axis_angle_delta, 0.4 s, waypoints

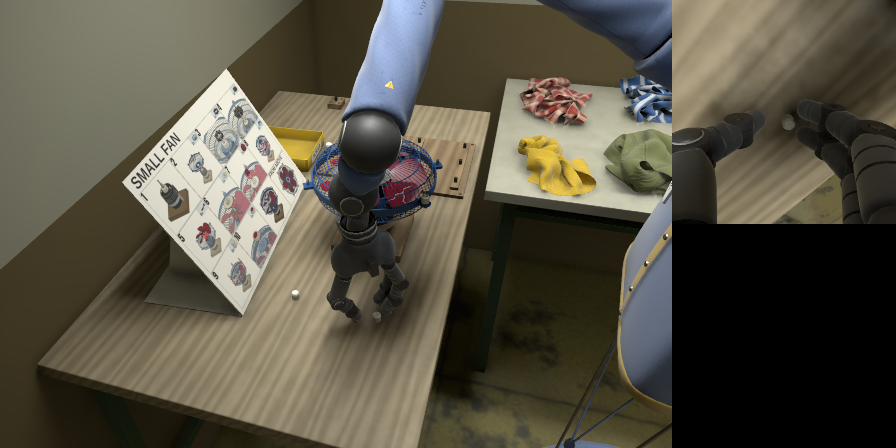R 579 119 25, -7 -7 -99, -69 -72 10, 31, tips 0 -30 177, 15 23 178, -15 24 178. Base. Camera 316 779 782, 35 -70 -62, -91 -41 -4

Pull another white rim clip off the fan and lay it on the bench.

position: 2.5 -3.1 13.8; rotation: 0.02 -0.02 -1.00 22.0; gripper: 2.6; thumb: 0.0 0.5 -0.1; index: 0.0 0.0 0.0; middle: 0.0 -0.1 0.0
base: 0.0 0.0 0.0
